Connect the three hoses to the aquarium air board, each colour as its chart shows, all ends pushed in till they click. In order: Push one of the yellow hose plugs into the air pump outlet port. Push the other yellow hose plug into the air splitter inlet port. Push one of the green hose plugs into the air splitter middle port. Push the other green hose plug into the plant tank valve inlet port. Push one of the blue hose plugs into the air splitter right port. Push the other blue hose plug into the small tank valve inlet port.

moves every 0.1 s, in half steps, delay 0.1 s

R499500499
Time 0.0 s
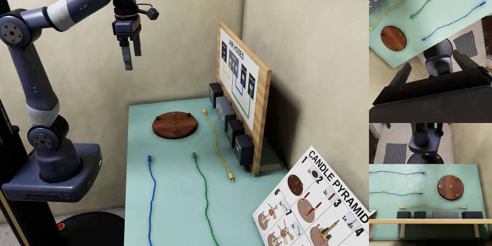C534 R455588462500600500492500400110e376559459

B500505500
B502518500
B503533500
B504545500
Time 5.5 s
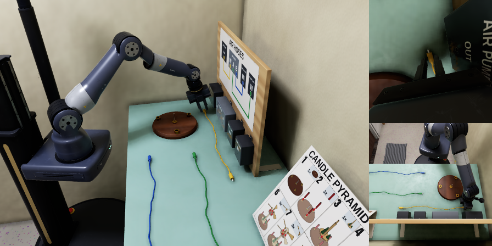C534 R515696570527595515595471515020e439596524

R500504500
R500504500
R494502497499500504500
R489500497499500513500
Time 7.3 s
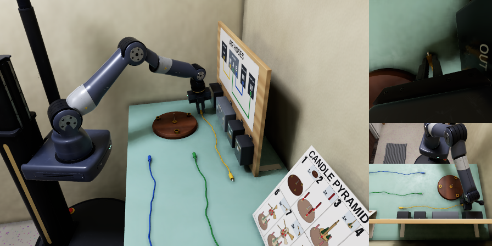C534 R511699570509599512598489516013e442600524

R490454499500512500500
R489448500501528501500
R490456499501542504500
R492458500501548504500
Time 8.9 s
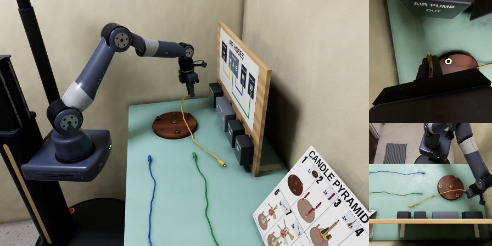C534 R500676573512599503541498409013e431589525

R541514504504544499500
R540510503501528499500
R535508504501512499500
R521506501
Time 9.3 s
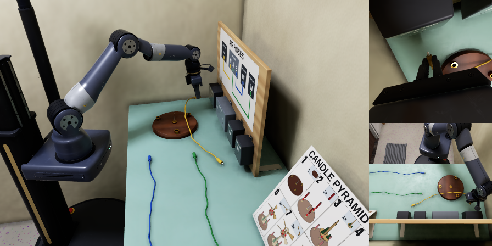C534 R510679574512599502515500401013e437596527

hold
hold
hold
hold
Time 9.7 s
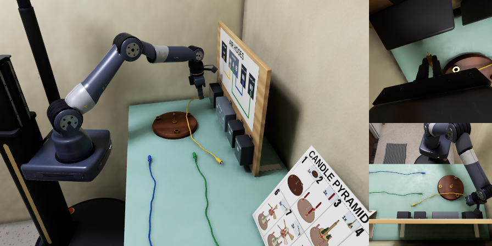C534 R511680575513599502515500401013e438597527

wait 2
R504500499
R511504500
R513506501
R513508501
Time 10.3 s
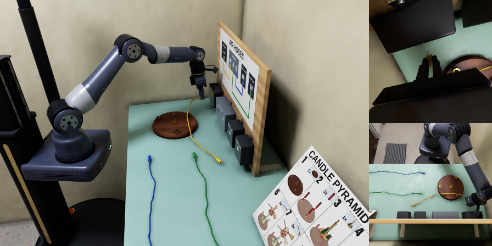C534 R513681575513599502515500401013e439599528

R514504500
R514504500
R514502500
R513500501
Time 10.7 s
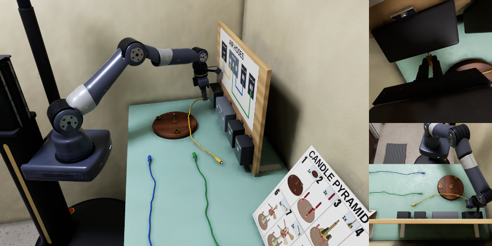C534 R517682576513599502515500401013e442603528

R510500501
R508498500
R510498499
R513496499
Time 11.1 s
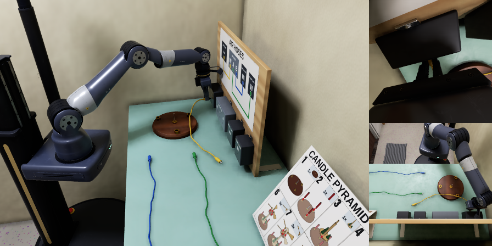C534 R519683576512599502515500401012e443606529

R513496499
R516496499
R517496500
R520496500
